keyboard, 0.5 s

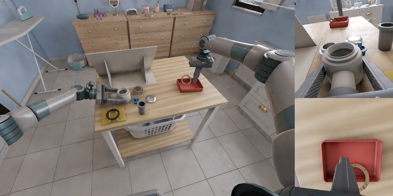R 323 531 675, 0 100 0, -100 0 8, 0. L -151 568 562, 91 34 23, 25 0 -97, 83. Camera 597, 0 72 69, 100 0 0

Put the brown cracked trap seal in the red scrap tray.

R> d2 f4 w10 i16 q4 l1 z22 L> x10
